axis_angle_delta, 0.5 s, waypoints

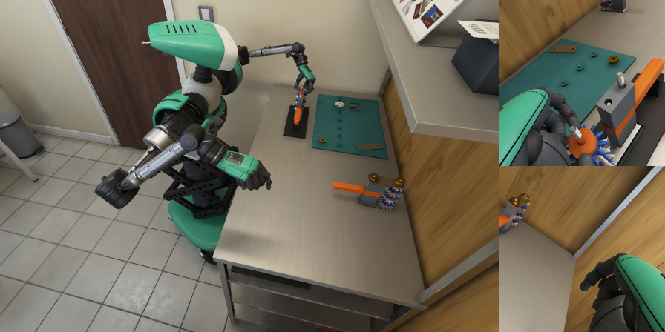R 414 -404 253, 31 1 -95, 95 0 31, 39, tips 15 10 125, 16 84 126, 7 44 74, -10 40 66, -21 39 59. L 438 376 120, -13 -29 -95, -90 44 -1, 16, tips 17 -24 106, 17 -66 108, 7 -44 67, -10 -41 60, -21 -40 54. Base. Camera 542 -860 815, -21 67 -71, 96 30 -1

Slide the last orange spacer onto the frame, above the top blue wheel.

right position: 0.0 0.0 0.0; gripper: 4.0; thumb: 0.0 0.0 0.0; index: 0.0 0.0 0.0; middle: 0.0 0.0 0.0; ring: 0.0 0.0 0.0; little: 0.0 0.0 0.0
left position: 0.0 0.0 0.0; rotation: 0.82 -0.47 0.33 0.1; gripper: 2.5; thumb: 0.2 0.9 1.3; index: -0.2 -1.3 1.5; middle: 0.0 0.0 0.2; ring: 0.0 0.0 0.1; little: 0.1 0.0 0.0
base: 0.0 0.0 0.0
